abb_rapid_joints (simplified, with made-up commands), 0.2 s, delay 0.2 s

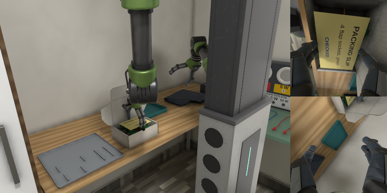R joints 34 -10 122 0 -100 -86, 427 -351 291, 53 41 -74, 37 67 64, 118, tips 0 -68 146, 12 67 147, -12 67 147. L joints -38 5 76 -31 -53 -129, 464 -27 97, -1 1 -100, 100 1 -1, 102, tips 0 60 145, 12 -59 147, -12 -59 147. Torso joints 821. Base. Camera -423 635 653, 72 -60 -35, -65 -76 -3
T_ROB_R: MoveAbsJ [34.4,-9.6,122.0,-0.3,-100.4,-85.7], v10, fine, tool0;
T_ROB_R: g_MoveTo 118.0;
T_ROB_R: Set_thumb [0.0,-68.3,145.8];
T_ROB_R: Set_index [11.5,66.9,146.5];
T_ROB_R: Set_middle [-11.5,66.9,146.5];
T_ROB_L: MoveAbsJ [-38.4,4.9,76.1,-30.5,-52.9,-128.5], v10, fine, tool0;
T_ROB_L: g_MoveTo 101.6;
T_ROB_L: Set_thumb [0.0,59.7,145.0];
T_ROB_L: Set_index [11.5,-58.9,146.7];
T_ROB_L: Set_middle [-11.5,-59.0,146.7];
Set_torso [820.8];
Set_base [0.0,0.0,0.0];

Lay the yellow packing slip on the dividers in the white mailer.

T_ROB_R: g_MoveTo 117.5;
T_ROB_R: Set_index [11.5,66.2,147.0];
T_ROB_R: Set_middle [-11.5,66.2,147.0];
T_ROB_L: MoveAbsJ [-38.4,6.1,70.7,-32.2,-49.2,-125.7], v150, fine, tool0;
T_ROB_L: g_MoveTo 86.5;
T_ROB_L: Set_thumb [0.0,55.6,145.5];
T_ROB_L: Set_index [11.5,-55.2,147.3];
T_ROB_L: Set_middle [-11.5,-55.3,147.4];
Set_base [0.0,0.2,0.0];
